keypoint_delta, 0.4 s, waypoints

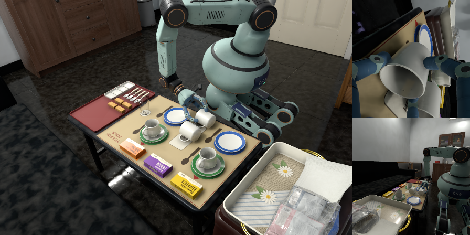R 65 758 981, 62 41 -66, -35 -61 -71, 61, tips 0 -42 146, 24 14 144, -37 25 146. Base. Camera 1240, -5 62 79, 100 8 0

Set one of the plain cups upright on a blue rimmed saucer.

R500493499495491491506509511t500517496i490494497m518481494 B500500500
